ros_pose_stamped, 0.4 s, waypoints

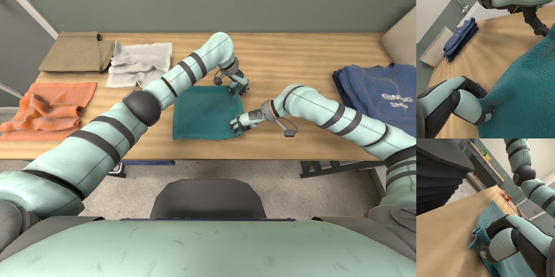R 378 -120 815, 1 13 -99, 0 99 13, 11, tips 14 34 100, 17 54 103, 3 60 104. L 548 -115 815, 0 10 -100, 0 100 10, 14, tips 14 -31 101, 17 -54 103, 4 -61 104. Base. Head 0 57. Camera 156 -1 1285, 37 0 -93, 0 -100 0
right_pose: {position: {x: 0.3779, y: -0.1205, z: 0.8154}, orientation: {x: -0.001, y: 0.998, z: 0.066, w: 0.004}}
right_gripper: {position: 0.0107}
right_thumb: {thumb_x: 0.0144, thumb_y: 0.0340, thumb_z: 0.0996}
right_index: {index_x: 0.0170, index_y: 0.0541, index_z: 0.1032}
right_middle: {middle_x: 0.0034, middle_y: 0.0604, middle_z: 0.1035}
left_pose: {position: {x: 0.5478, y: -0.1149, z: 0.8146}, orientation: {x: -0.001, y: 0.999, z: 0.048, w: 0.001}}
left_gripper: {position: 0.0138}
left_thumb: {thumb_x: 0.0137, thumb_y: -0.0309, thumb_z: 0.1008}
left_index: {index_x: 0.0170, index_y: -0.0539, index_z: 0.1033}
left_middle: {middle_x: 0.0038, middle_y: -0.0607, middle_z: 0.1036}
base: {forward: 0.0000, left: 0.0000, turn_left: 0.000}
head: {pan: 0.001, tilt: 1.000}

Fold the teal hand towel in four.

right_pose: {position: {x: 0.3779, y: -0.1245, z: 0.8154}, orientation: {x: -0.001, y: 0.998, z: 0.066, w: 0.003}}
right_gripper: {position: 0.0000}
right_thumb: {thumb_x: 0.0139, thumb_y: 0.0394, thumb_z: 0.0997}
right_index: {index_x: 0.0167, index_y: 0.0454, index_z: 0.1021}
right_middle: {middle_x: 0.0033, middle_y: 0.0522, middle_z: 0.1035}
left_pose: {position: {x: 0.5478, y: -0.1189, z: 0.8146}, orientation: {x: -0.001, y: 0.999, z: 0.048, w: 0.002}}
left_gripper: {position: 0.0000}
left_thumb: {thumb_x: 0.0141, thumb_y: -0.0401, thumb_z: 0.0984}
left_index: {index_x: 0.0175, index_y: -0.0441, index_z: 0.1016}
left_middle: {middle_x: 0.0040, middle_y: -0.0494, middle_z: 0.1024}
base: {forward: -0.0001, left: 0.0000, turn_left: 0.000}
head: {pan: -0.002, tilt: 0.999}
